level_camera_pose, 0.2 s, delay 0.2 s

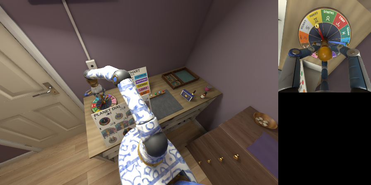R -353 670 525, 0 100 0, -40 0 92, 42, tips 0 -28 146, 25 14 146, -26 14 147. Base. Camera 809, 0 76 65, 100 0 0
R412667381500600500460500592042t500500500i500500500m500500500 B500500500

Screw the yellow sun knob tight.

R412667381500600500475500597024t500507498i492495498m508496497
